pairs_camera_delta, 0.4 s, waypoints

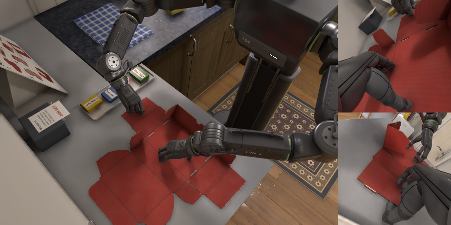R -126 -9 1030, 5 65 76, 66 55 -51, 25, tips 13 13 90, 13 65 91, 5 37 63, -8 34 55, -18 33 50. L 24 145 909, -4 57 82, 98 20 -8, 77, tips 13 4 104, 17 -85 105, 3 -86 105, -10 -86 102, -24 -85 87. Base. Camera 841, 2 -57 -82

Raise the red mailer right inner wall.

R: position x=+4 y=+6 z=-3 rotation rx=+0.0 ry=+0.1 rz=-0.1 grip=-1 thumb thumb_x=+0 thumb_y=+0 thumb_z=+0 index index_x=+0 index_y=+0 index_z=+0 middle middle_x=+0 middle_y=+1 middle_z=-1 ring ring_x=+0 ring_y=+0 ring_z=+0 little little_x=+0 little_y=+0 little_z=+0 | L: position x=+1 y=+6 z=+9 rotation rx=+0.2 ry=+1.3 rz=-0.3 grip=-2 thumb thumb_x=-3 thumb_y=-1 thumb_z=+0 index index_x=+0 index_y=+0 index_z=+0 middle middle_x=+2 middle_y=+1 middle_z=+1 ring ring_x=+0 ring_y=+0 ring_z=+0 little little_x=+0 little_y=-1 little_z=+0 | base forward=+0 left=+0 turn_left=+0.0
